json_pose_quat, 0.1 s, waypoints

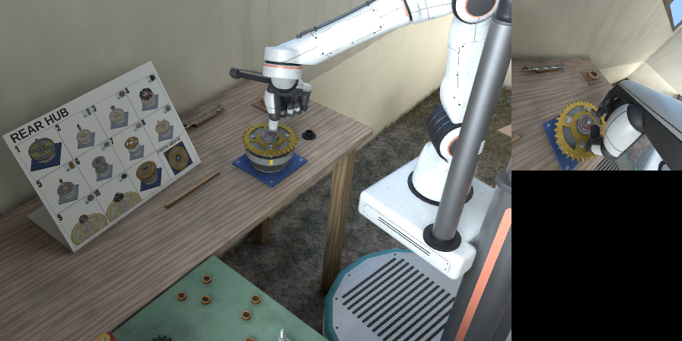R 418 280 131, 3 7 -100, 62 -78 -4, 10, tips 24 44 155, 25 90 157, 9 61 105, -14 57 94, -31 55 85. Base. Camera -481 1053 957, 61 -47 -64, -62 -78 -1
{"arm": {"position": [0.418, 0.280, 0.131], "rotation": [0.030, -0.944, -0.327, -0.027], "gripper": 0.010, "thumb": [0.024, 0.044, 0.155], "index": [0.025, 0.090, 0.157], "middle": [0.009, 0.061, 0.105], "ring": [-0.014, 0.057, 0.094], "little": [-0.031, 0.055, 0.085]}, "base": [0.000, 0.000, 0.000]}

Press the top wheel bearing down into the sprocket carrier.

{"arm": {"position": [0.421, 0.282, 0.130], "rotation": [0.023, -0.944, -0.327, -0.031], "gripper": 0.009, "thumb": [0.024, 0.045, 0.155], "index": [0.025, 0.089, 0.157], "little": [-0.030, 0.055, 0.085]}, "base": [0.000, 0.000, 0.001]}
